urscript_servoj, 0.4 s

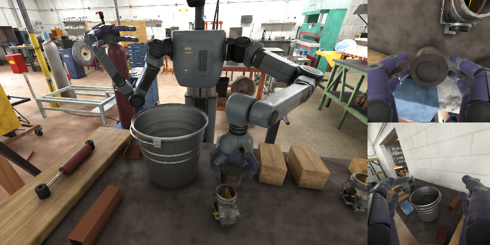R joints 3 25 58 135 -74 90 -106, 401 -303 513, 71 70 -7, 69 -71 -13, 151, tips 22 -87 176, 22 87 176, -22 87 176, -22 -87 176. L joints 63 53 -68 92 -106 90 -38, 609 224 67, 0 0 -100, 29 -96 0, 96, tips 22 58 175, 22 -58 176, -22 -58 176, -22 58 176. Torso joints 747. Camera 1146 169 558, -85 -21 -48, -23 97 -1
servoj([0.0514, 0.4362, 1.0037, 2.3646, -1.2871, 1.5650, -1.8482]) # right
rq_move(0) # right
set_thumb([0.022, -0.087, 0.176]) # right
set_index([0.022, 0.087, 0.176]) # right
set_middle([-0.022, 0.087, 0.176]) # right
set_ring([-0.022, -0.087, 0.176]) # right
servoj([1.0987, 0.9307, -1.1898, 1.6013, -1.8486, 1.5713, -0.6625]) # left
rq_move(93) # left
set_thumb([0.022, 0.058, 0.175]) # left
set_index([0.022, -0.058, 0.176]) # left
set_middle([-0.022, -0.058, 0.176]) # left
set_ring([-0.022, 0.058, 0.176]) # left
set_torso([0.747])

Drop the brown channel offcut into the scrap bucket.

servoj([0.0413, 0.4466, 1.0064, 2.3619, -1.3048, 1.5700, -1.8502]) # right
rq_move(11) # right
set_thumb([0.022, -0.079, 0.176]) # right
set_index([0.022, 0.079, 0.176]) # right
set_middle([-0.022, 0.079, 0.176]) # right
set_ring([-0.022, -0.079, 0.176]) # right
servoj([1.1113, 0.9327, -1.1830, 1.6076, -1.8404, 1.5893, -0.6600]) # left
